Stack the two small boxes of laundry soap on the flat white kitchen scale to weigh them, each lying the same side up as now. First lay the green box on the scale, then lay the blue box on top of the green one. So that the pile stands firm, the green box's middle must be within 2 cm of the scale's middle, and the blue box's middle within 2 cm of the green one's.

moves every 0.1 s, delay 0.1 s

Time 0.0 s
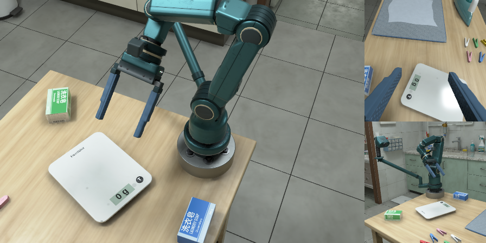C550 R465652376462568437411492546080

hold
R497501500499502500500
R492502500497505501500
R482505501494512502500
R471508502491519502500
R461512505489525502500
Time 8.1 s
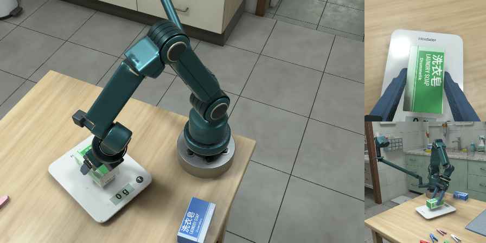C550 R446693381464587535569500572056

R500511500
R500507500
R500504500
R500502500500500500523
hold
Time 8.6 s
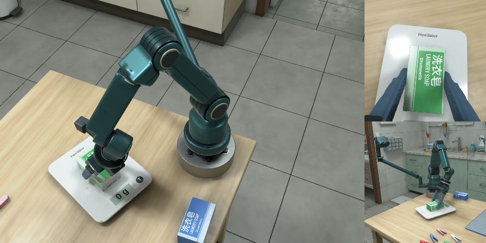C550 R446697381464587535569500572056

hold
hold
hold
hold
R502494498
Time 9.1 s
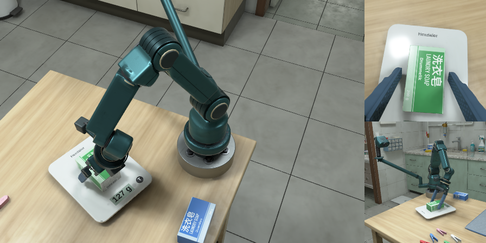C550 R446697381464587535569500572079

R506488494500499500500
R512481486500493500500
R519478479501486499500
R524481472502478498500
R526487469502472497500
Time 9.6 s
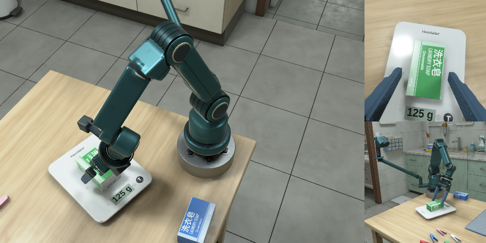C550 R450691377461586532563500578079

R528492469502469497500
R529495470502468497500
R530497471502467497500
R531498473502467497500
R531498474502467497500
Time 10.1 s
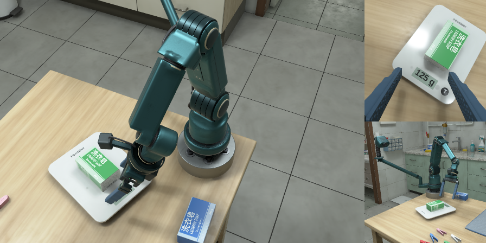C550 R463687363453587515521495598079

R532499475502467496500
R533500477502467496500
R534501479502467497500
R535501481502467497500
R535502482503467497500
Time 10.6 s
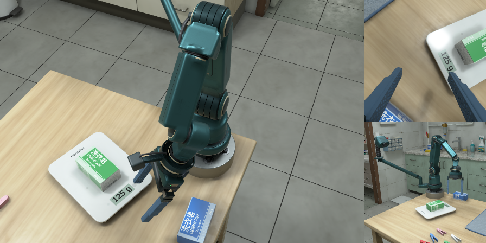C550 R477686352455589494469491595079

R535502483503467497500
R536503485502467496500
R536504487502467496500
R535505489502467496500
R532506491502470497500
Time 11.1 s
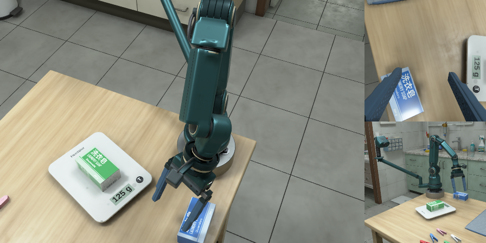C550 R493687345467591476426490567079

R528506493501474497500
R520507495501481498500
R513507497501488499500
R507505498
R503502499500498499500
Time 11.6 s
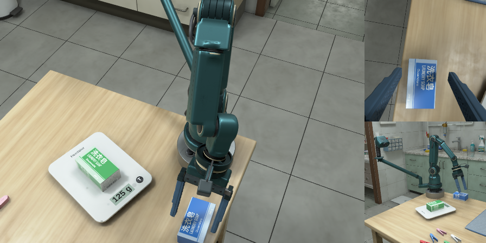C550 R505690342480593469407492535079

hold
hold
hold
R499505500
R499511499501500500500
